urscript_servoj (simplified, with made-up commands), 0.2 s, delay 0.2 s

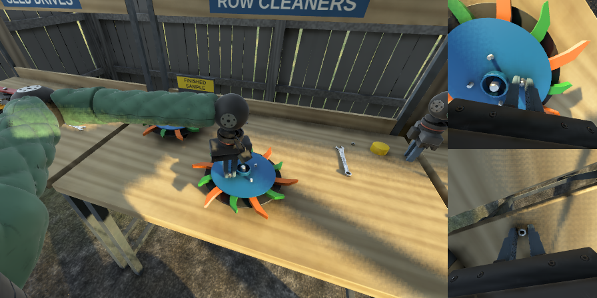R joints 98 50 -110 78 -82 77 -58, 908 -454 12, 0 0 -100, -99 10 0, 21. L joints 85 50 -87 132 87 -92 -71, 565 147 66, 0 0 -100, -47 88 0, 12. Torso joints 594. Base. Camera 145 26 514, 74 25 -63, 31 -95 0
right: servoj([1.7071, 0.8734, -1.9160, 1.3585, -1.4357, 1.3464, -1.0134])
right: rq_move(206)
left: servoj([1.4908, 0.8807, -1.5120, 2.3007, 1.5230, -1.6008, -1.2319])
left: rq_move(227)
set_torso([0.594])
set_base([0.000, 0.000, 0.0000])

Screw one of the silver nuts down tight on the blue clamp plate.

right: servoj([1.6967, 0.8713, -1.9183, 1.3556, -1.4389, 1.3352, -1.0137])
left: servoj([1.4781, 0.8791, -1.5209, 2.3000, 1.5035, -1.5948, -2.1141])
left: rq_move(255)
set_torso([0.603])
set_base([0.000, 0.000, -0.0001])
